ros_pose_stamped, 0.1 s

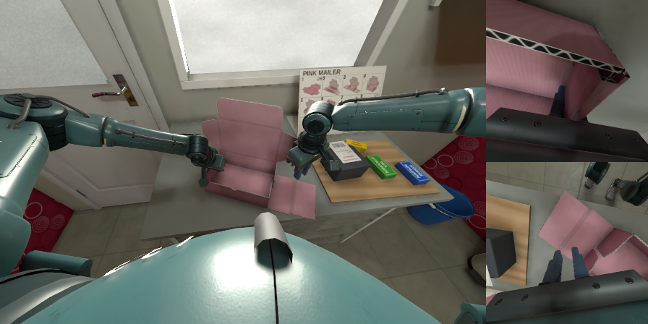R 448 -136 112, 2 -7 -100, -63 77 -6, 20. L 504 171 21, 40 -6 -92, 13 99 0, 10. Base. Head 7 49. Camera 103 9 532, 66 9 -75, 13 -99 0
right_pose: {position: {x: 0.4485, y: -0.1361, z: 0.1121}, orientation: {x: 0.335, y: -0.942, z: 0.034, w: 0.003}}
right_gripper: {position: 0.0200}
left_pose: {position: {x: 0.5037, y: 0.1708, z: 0.0210}, orientation: {x: 0.064, y: 0.976, z: -0.015, w: 0.206}}
left_gripper: {position: 0.0099}
base: {forward: 0.0000, left: 0.0000, turn_left: 0.000}
head: {pan: 0.130, tilt: 0.849}

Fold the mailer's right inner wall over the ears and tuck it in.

right_pose: {position: {x: 0.4485, y: -0.1582, z: 0.1021}, orientation: {x: 0.264, y: -0.964, z: 0.038, w: 0.006}}
right_gripper: {position: 0.0000}
left_pose: {position: {x: 0.5062, y: 0.1742, z: 0.0048}, orientation: {x: 0.062, y: 0.975, z: -0.015, w: 0.214}}
left_gripper: {position: 0.0088}
base: {forward: 0.0000, left: -0.0001, turn_left: 0.000}
head: {pan: 0.132, tilt: 0.849}
